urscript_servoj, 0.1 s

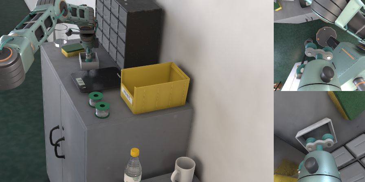R joints 103 -9 -16 46 -24 -44 92, 748 -183 936, 18 1 -98, 90 40 17, 40. L joints 156 -2 72 85 63 -69 117, 380 -70 1341, -2 -11 -99, -94 -33 5, 40. Torso joints 727. Camera -844 -973 1868, 80 28 -53, 36 -93 7
servoj([1.7949, -0.1634, -0.2828, 0.8049, -0.4198, -0.7610, 1.6066]) # right
rq_move(0) # right
servoj([2.7226, -0.0368, 1.2571, 1.4764, 1.0982, -1.1973, 2.0344]) # left
rq_move(0) # left
set_torso([0.727])

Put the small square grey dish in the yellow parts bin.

servoj([1.7461, -0.1610, -0.2840, 0.7748, -0.4048, -0.7424, 1.6026]) # right
rq_move(255) # right
servoj([2.7226, -0.0359, 1.2587, 1.4779, 1.0986, -1.1961, 2.0358]) # left
